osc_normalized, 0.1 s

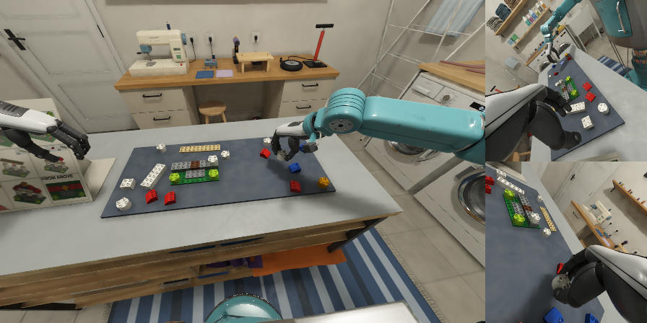R 519 -183 952, 1 0 -100, 87 50 1, 24, tips 16 28 124, 23 67 125, 5 67 125. L 492 382 1041, 0 0 -100, -17 99 0, 42, tips 15 -18 124, 24 -75 125, 6 -75 125. Base. Head -7 47. Camera 165 -10 1317, 68 -8 -73, -12 -99 0

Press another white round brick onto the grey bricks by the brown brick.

[0.021, 0.141, 0.014, 0.000, 0.000, 0.000, 0.81, 0.000, 0.000, 0.000, 0.000, 0.000, 0.000, 0.000, 0.000, 0.000, 0.000, 0.000, 0.002, 0.000, 0.000, 0.000, 0.11, 0.000, 0.000, 0.000, 0.000, 0.000, 0.000, 0.000, 0.000, 0.000, 0.000, 0.000, 0.000, 0.000, 0.000]
